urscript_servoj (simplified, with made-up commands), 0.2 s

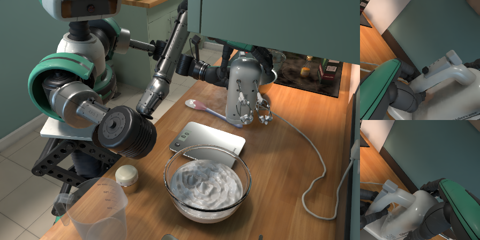R joints 100 51 -54 108 59 -99 50, 543 -219 291, 21 -4 -98, 97 -11 22, 96, tips 15 -13 123, 21 106 124, 4 107 125, -13 107 122, -28 104 102. L joints 75 19 -70 107 2 -54 153, 559 -167 209, 35 -93 -10, -93 -36 4, 0, tips 14 -40 121, 22 -52 122, 6 -47 120, -10 -44 55, -22 -42 51. Torso joints 230. Base. Camera 346 -879 632, 3 80 -61, 100 -4 0
right: servoj([1.7530, 0.8967, -0.9338, 1.8916, 1.0334, -1.7334, 0.8686])
right: rq_move(0)
right: set_thumb([0.015, -0.013, 0.123])
right: set_index([0.021, 0.106, 0.124])
right: set_middle([0.004, 0.107, 0.125])
right: set_ring([-0.013, 0.107, 0.122])
right: set_little([-0.028, 0.104, 0.102])
left: servoj([1.3029, 0.3248, -1.2299, 1.8645, 0.0297, -0.9386, 2.6684])
left: rq_move(255)
left: set_thumb([0.014, -0.040, 0.121])
left: set_index([0.022, -0.052, 0.122])
left: set_middle([0.006, -0.047, 0.120])
left: set_ring([-0.010, -0.044, 0.055])
left: set_little([-0.022, -0.042, 0.051])
set_torso([0.230])
set_base([0.000, 0.000, 0.0000])

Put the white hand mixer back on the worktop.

right: servoj([1.7562, 0.8951, -0.9347, 1.8921, 1.0319, -1.7380, 0.8696])
right: set_thumb([0.015, -0.009, 0.123])
right: set_index([0.021, 0.103, 0.125])
right: set_middle([0.004, 0.106, 0.125])
right: set_ring([-0.013, 0.105, 0.122])
right: set_little([-0.028, 0.104, 0.103])
left: servoj([1.2968, 0.3254, -1.2240, 1.8694, 0.0235, -0.9362, 2.6800])
left: set_thumb([0.018, -0.071, 0.105])
left: set_index([0.020, -0.041, 0.117])
left: set_middle([0.004, -0.028, 0.103])
left: set_ring([-0.010, -0.043, 0.056])
left: set_little([-0.021, -0.041, 0.052])
set_base([0.000, 0.000, 0.0001])
